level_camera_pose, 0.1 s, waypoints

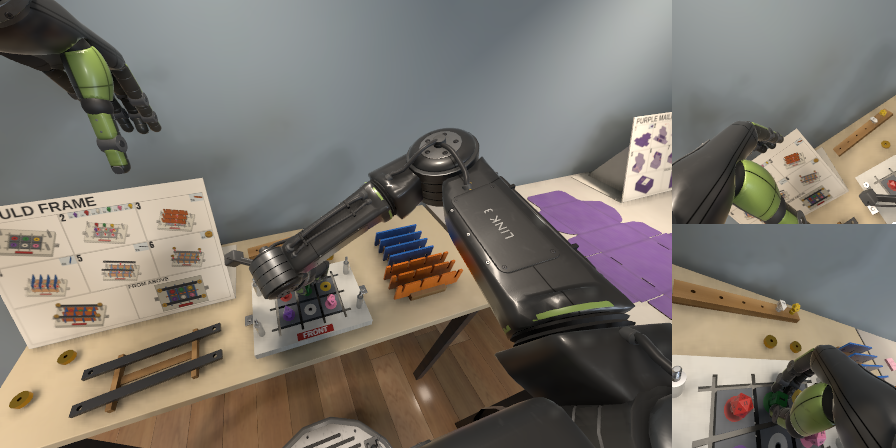R -73 497 320, 0 100 -1, 31 1 95, 12, tips 15 32 124, 24 58 126, 6 60 125, -10 43 56, -22 42 51. L -245 120 282, 0 100 0, 29 0 -96, 96, tips 15 12 123, 21 -106 124, 4 -106 125, -13 -107 122, -28 -104 102. Base. Camera 544, 0 68 74, 100 0 0
R482624330500600499531501595012t500500500i500500500m500500500r500500500l500500500 L439530320500600500529500404096t500500500i500500500m500500500r500500500l500500500 B500500500

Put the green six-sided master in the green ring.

R482625330500600499531501595000t502510497i498493498m500497499l501499501
